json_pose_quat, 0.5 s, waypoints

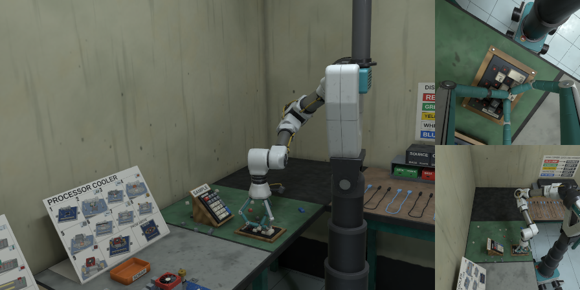R 328 -91 15, 0 -1 -100, 19 98 -1, 10, tips 0 -4 166, 13 6 168, -13 6 167. Base. Camera -156 1266 724, 42 -88 -24, -91 -42 -6
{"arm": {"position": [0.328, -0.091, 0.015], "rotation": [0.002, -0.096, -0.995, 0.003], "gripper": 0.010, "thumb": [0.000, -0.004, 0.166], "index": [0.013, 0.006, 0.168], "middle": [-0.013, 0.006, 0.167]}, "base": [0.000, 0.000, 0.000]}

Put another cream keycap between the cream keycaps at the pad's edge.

{"arm": {"position": [0.328, -0.091, 0.010], "rotation": [0.001, -0.095, -0.995, 0.002], "gripper": 0.000, "thumb": [0.000, -0.005, 0.166], "index": [0.010, 0.006, 0.166], "middle": [-0.010, 0.006, 0.166]}}
